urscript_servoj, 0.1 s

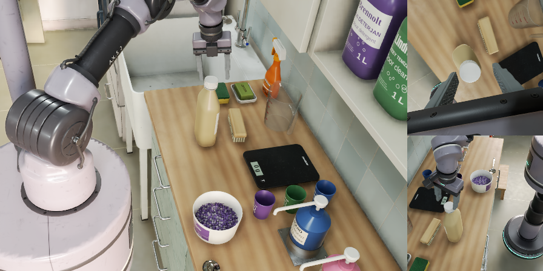R joints -45 59 61 -25 63 140, 498 428 272, 16 0 -99, 94 -29 15, 69. Torso joints 392. Camera 88 -650 1090, 25 68 -68, 96 -27 8
servoj([-0.7882, 1.0317, 1.0706, -0.4372, 1.0915, 2.4400])
rq_move(95)
set_torso([0.392])

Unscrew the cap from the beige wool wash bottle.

servoj([-0.7848, 1.0268, 1.0655, -0.4302, 1.1069, 2.7155])
